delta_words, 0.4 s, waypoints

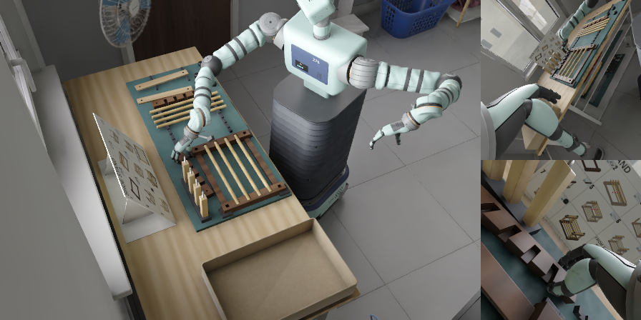R -209 1456 1229, 0 100 0, -84 0 -54, 30, tips 12 19 106, 18 62 106, 3 62 106. L 522 1208 1098, 0 100 0, 99 0 13, 81, tips 13 10 103, 18 -89 104, 3 -90 105. Base. Camera 1489, 1 76 64, 100 -1 0

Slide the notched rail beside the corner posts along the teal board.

R left 7 down 1 away 8 ccw 1 close 15t500507499i500495499m500498500 L right 0 B500500500
